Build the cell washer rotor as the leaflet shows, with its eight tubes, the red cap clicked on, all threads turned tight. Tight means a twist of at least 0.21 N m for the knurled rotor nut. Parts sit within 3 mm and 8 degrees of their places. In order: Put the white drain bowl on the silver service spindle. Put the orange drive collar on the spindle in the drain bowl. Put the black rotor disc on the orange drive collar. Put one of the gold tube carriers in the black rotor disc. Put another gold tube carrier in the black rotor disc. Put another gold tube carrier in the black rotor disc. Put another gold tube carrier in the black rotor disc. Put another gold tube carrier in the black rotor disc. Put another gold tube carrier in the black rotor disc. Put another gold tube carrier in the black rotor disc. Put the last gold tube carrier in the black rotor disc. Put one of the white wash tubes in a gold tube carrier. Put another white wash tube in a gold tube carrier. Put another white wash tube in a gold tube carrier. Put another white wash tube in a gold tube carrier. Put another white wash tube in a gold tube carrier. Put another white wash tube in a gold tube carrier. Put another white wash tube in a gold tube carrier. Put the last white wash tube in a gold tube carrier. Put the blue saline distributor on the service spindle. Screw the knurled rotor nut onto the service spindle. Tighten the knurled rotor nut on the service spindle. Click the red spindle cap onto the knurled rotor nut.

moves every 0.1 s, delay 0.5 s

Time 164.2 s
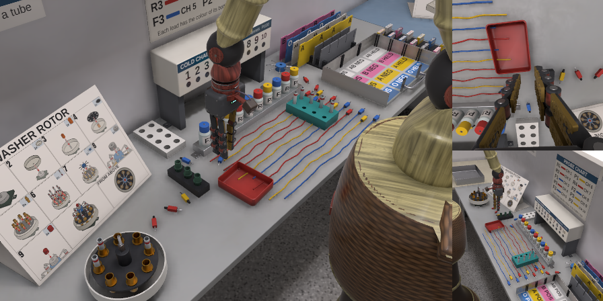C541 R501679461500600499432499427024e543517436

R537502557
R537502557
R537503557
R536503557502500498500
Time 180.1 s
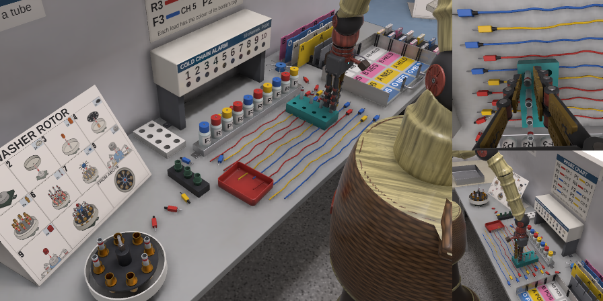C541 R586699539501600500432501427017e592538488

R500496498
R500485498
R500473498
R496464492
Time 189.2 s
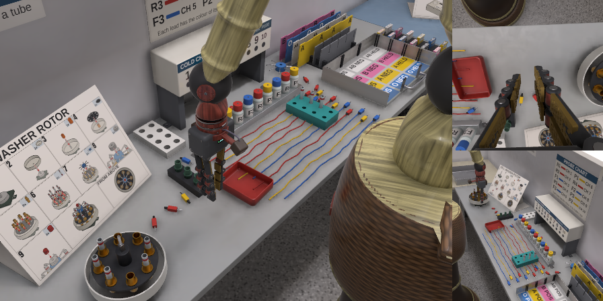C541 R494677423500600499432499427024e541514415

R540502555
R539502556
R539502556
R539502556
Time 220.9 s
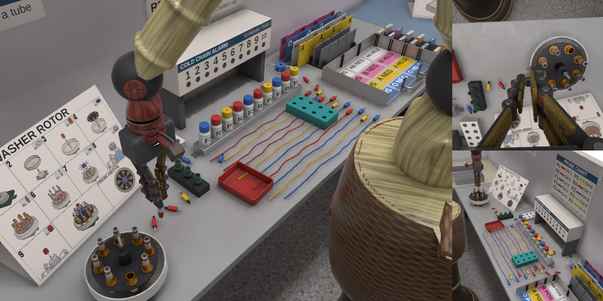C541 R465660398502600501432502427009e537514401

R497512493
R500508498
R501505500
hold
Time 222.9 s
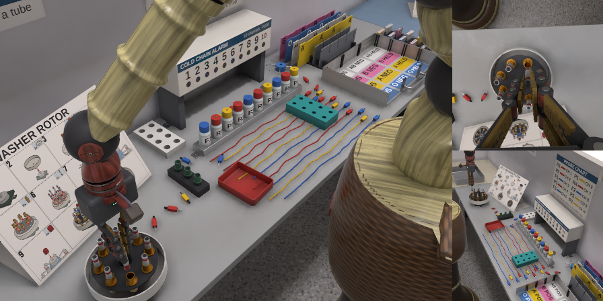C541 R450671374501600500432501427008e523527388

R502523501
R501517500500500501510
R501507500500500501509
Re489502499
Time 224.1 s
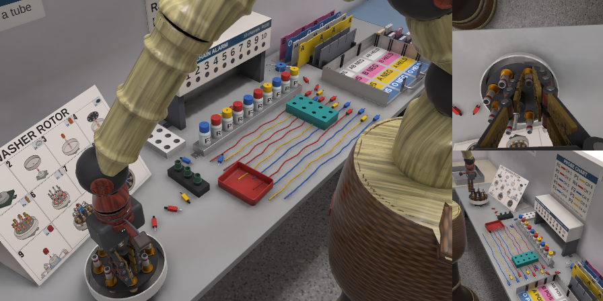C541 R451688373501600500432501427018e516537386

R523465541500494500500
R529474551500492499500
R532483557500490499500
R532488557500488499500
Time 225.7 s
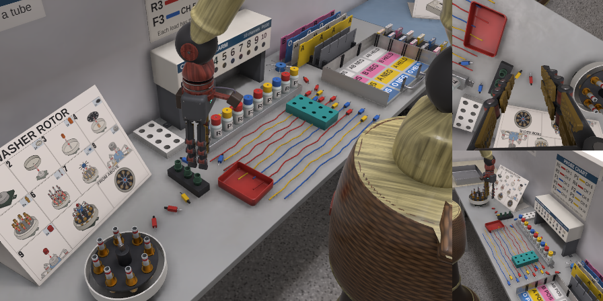C541 R487665439500600499478499402047e545510420

R534504559502482500500
R533504559502482500500
R534504558502483499500
R534504558501484499500
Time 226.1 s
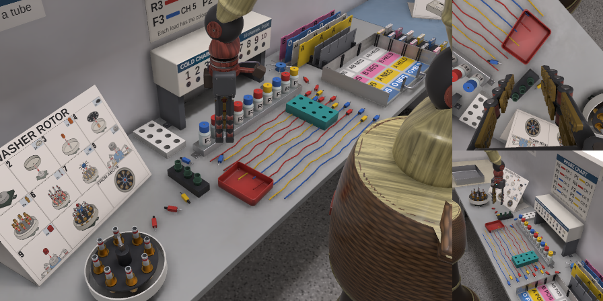C541 R500665463501600498504498400047e551510432

R533504558501485499500
R533504559502486499500
R534505558502487499500
R533506557501489499500
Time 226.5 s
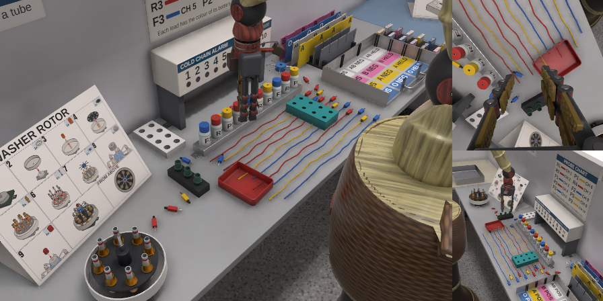C541 R514667487500600499529499404047e557512445

R532506556501491499500
R531506553501492499500
R525505543
R518503531
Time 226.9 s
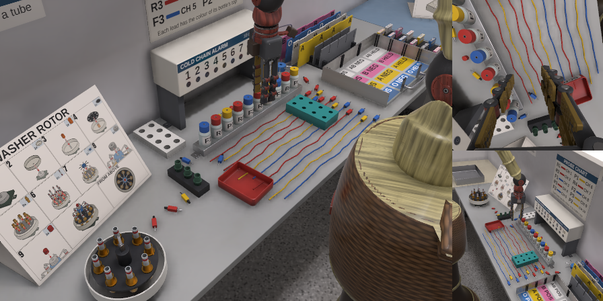C541 R527669511500600499549499413047e563516458

R509500515
hold
hold
R501499498501500500500
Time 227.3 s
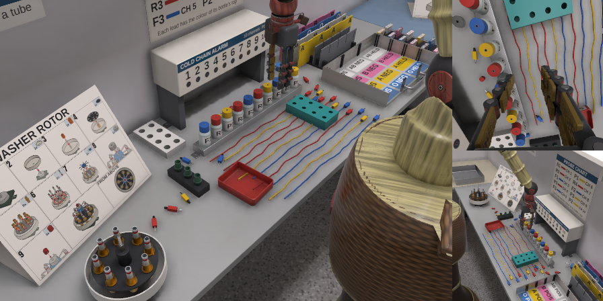C541 R540672534501600498559498420047e569522471

hold
hold
hold
hold
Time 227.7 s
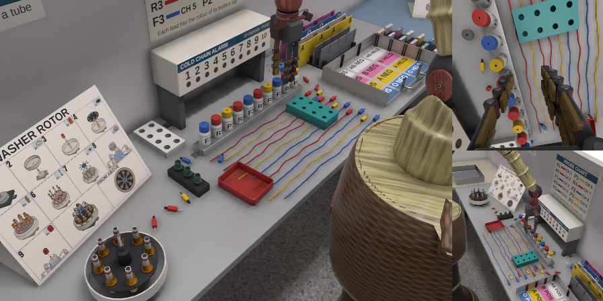C541 R543673540501600499559499420047e571525476

R500498497
R499498496
hold
hold
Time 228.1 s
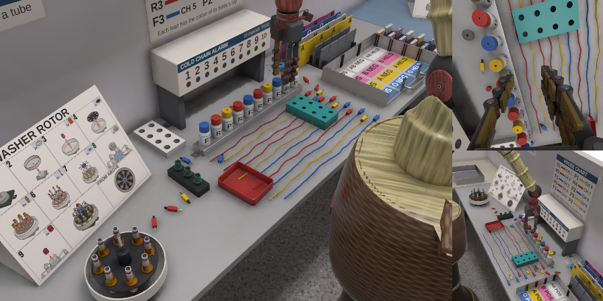C541 R543673540501600500559499420047e571525476

hold
B500499500
B499496500
B496490500
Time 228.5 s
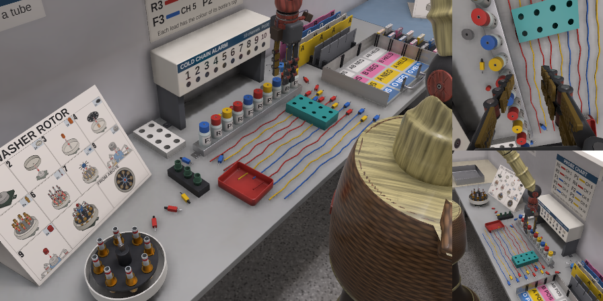C541 R543673539501600500559499420047e571525476

B493482500
B490475500
B488468500
B486463500
B484459500
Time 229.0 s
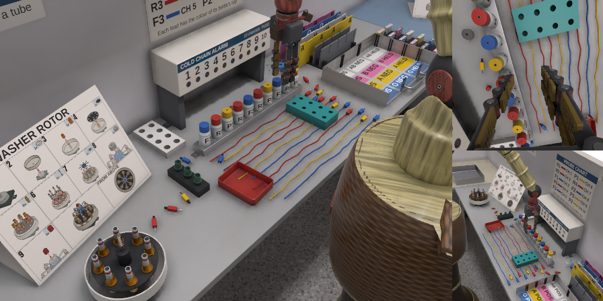C541 R543673540501600500559499420047e571525476

B483456500
B482453500
B482452500
B482453500
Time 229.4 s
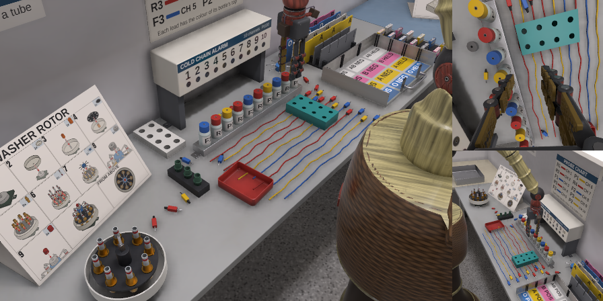C541 R550673547501600500559499420047e578525484

B483454500
B484457500
B485461500
B487466500
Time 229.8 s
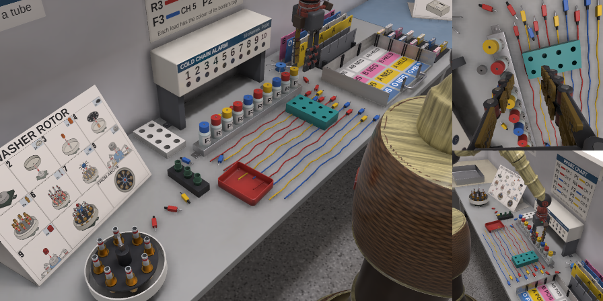C541 R563673562501600500559499420047e591525498

B489472500
B492478500
B494485500
hold
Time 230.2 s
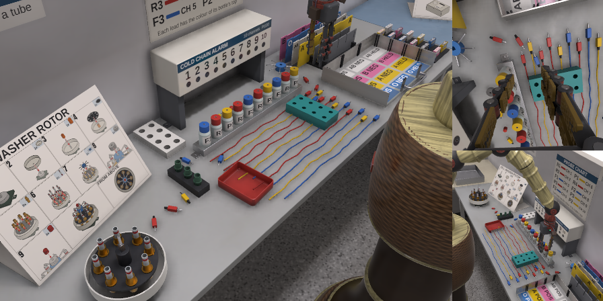C541 R577673577501600500559499420047e605525513

hold
hold
hold
hold
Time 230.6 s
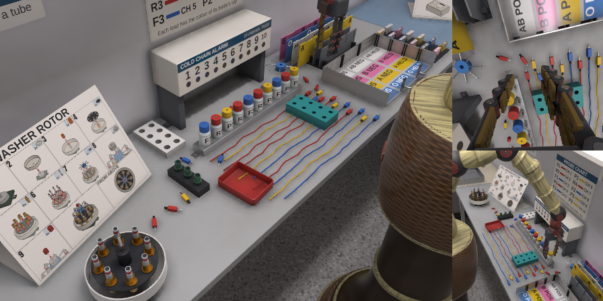C541 R586673586501600500559499420047e614525522

hold
hold
hold
hold
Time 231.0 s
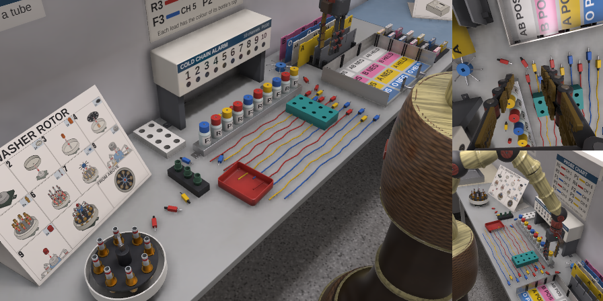C541 R587673587501600500559499420047e615525523

R490505510
R479513523
R468522535
R461525541
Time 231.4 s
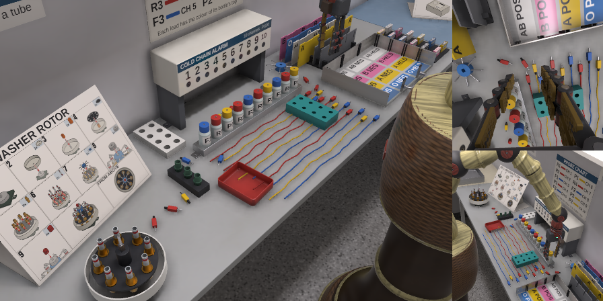C541 R587673587501600500559499420047e615525523

R460527542
R462527540
R465526537502500501500
R467526534
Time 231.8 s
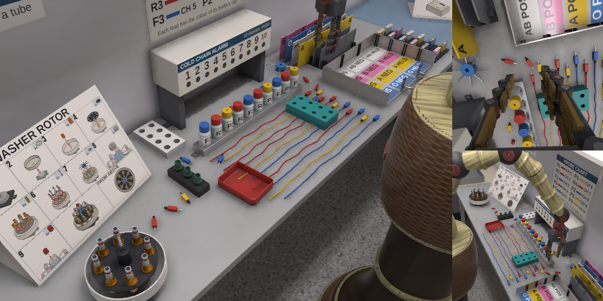C541 R583676591501600500559499420047e612530527

R472526529
R478527523
R487521513
R495514505
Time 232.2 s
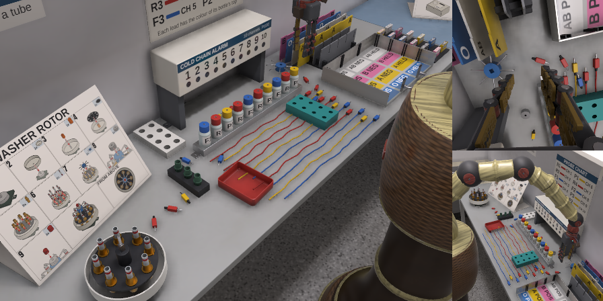C541 R567688609502600498559498420047e603550538

R500505500
hold
hold
hold
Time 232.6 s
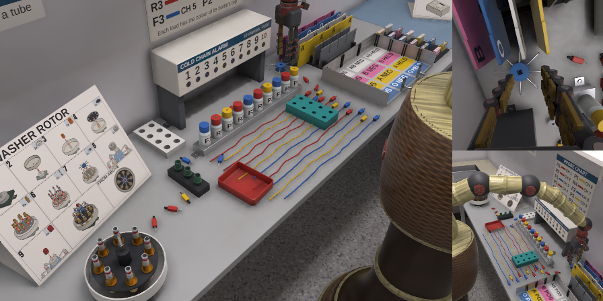C541 R555700622502600499560498420047e596572545

R499505499500503500500
R498511500500505500500
R499513499
R500508499501501500484
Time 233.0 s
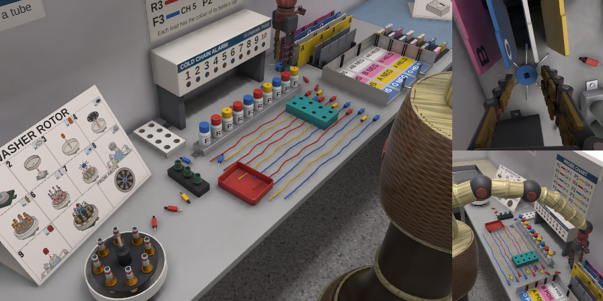C541 R553704624501600500560499420047e595576546

hold
hold
hold
R501500498
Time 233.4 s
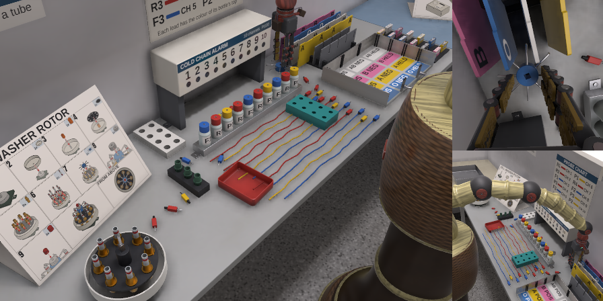C541 R553707624501600500557499418047e595579547

hold
hold
hold
hold
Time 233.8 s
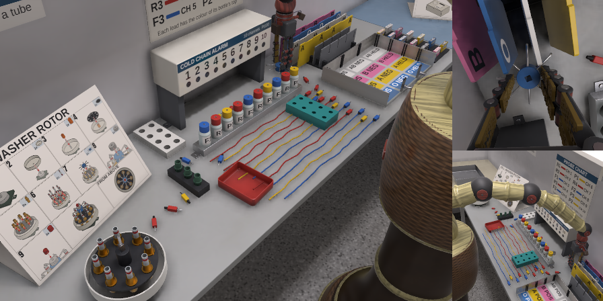C541 R553709624501600500556500417045e595581547

R500496497
R498492496
R495490493
R493489490
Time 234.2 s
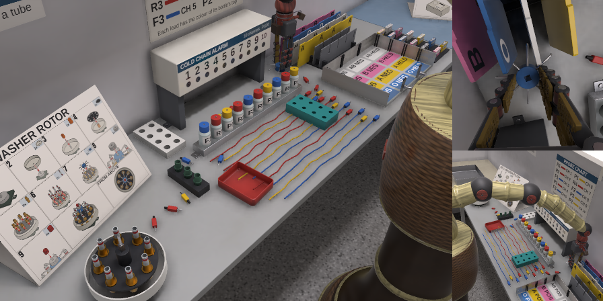C541 R553709624501600500556499417040e595581547

R491490487
R491490487
R493485491
R497481494
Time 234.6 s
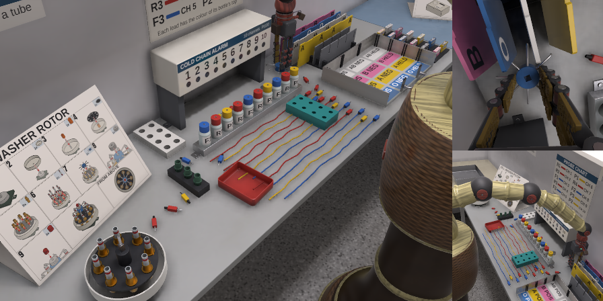C541 R552708623501600500556499417040e594580546

R500476497
R501474497
R502471497
R504470495
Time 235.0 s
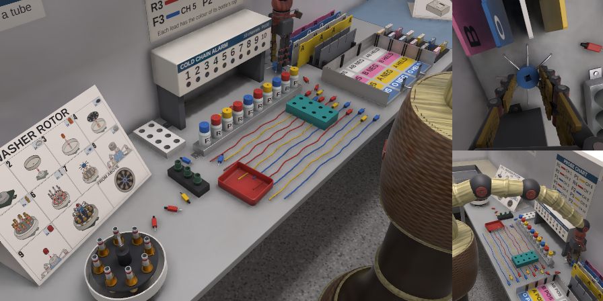C541 R548705619501600501556500417040e592575544

R507468493
R511469490
R515468485
R518468480
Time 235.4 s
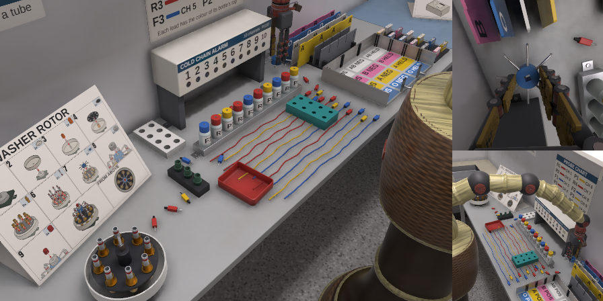C541 R547697618501600501556500417040e593568542

R520470472
R521473465
R520476456
R517479448
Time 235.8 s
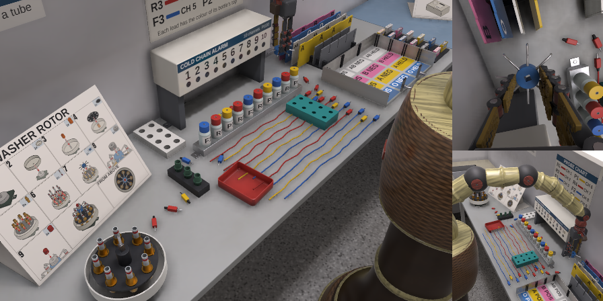C541 R550685616501600501556500417040e595557539

R511483440499501499500
R504485436
R495488433498502500500
R487490433498502500500
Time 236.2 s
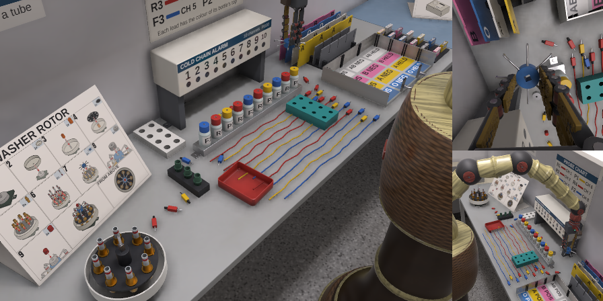C541 R558674606501600501556501417040e600540532

R482493434499502500500
R479494434499502500500
R476494435499502500500
R474495436499503500500
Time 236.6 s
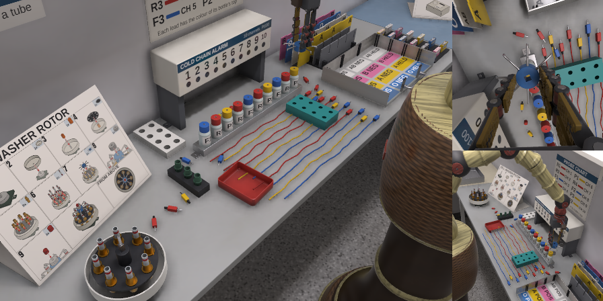C541 R563667583501600501555501416040e604524517

R472496437
R471496437499502501500
R471496437498502501500
R471497437498502501500
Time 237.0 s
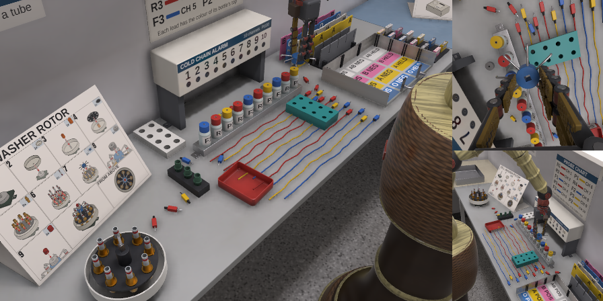C541 R558664559501600501553500415040e602516502

R470498437499502501500
R470498437499503501500
R470498438
R469498439498502500500
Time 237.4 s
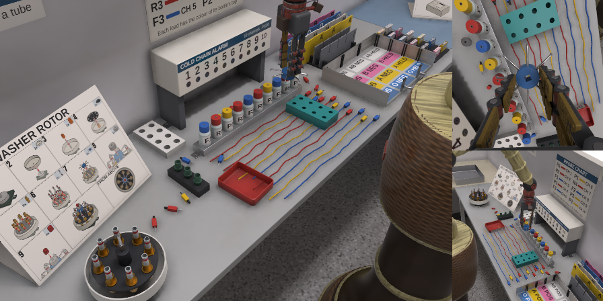C541 R545662530502600502550500413040e598512489

R469498439498502500500
R468498439499503501500
R469498440
R470498443499502501500
